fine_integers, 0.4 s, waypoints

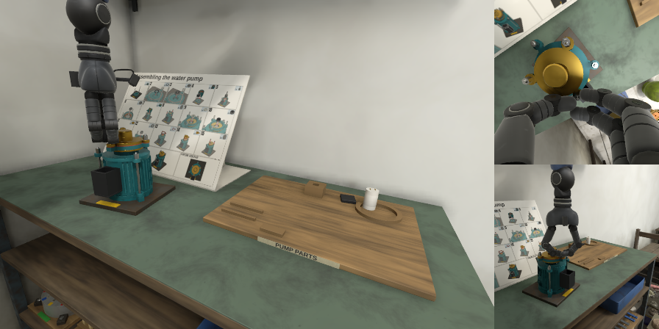R 623 -54 163, 0 0 -100, -75 -66 0, 0, tips 0 -12 159, 15 14 161, -15 0 155. Base. Camera 141 -498 303, 93 20 -30, 22 -97 4
62301,-5373,16288,-28650,12867,-4,0,0,-1183,15862,1517,1382,16087,-1517,34,15548,0,0,0

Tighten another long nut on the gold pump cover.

62175,-5640,16380,-30131,8831,36,653,0,-1732,15861,1517,1869,16081,-1517,491,15553,-3,1,1
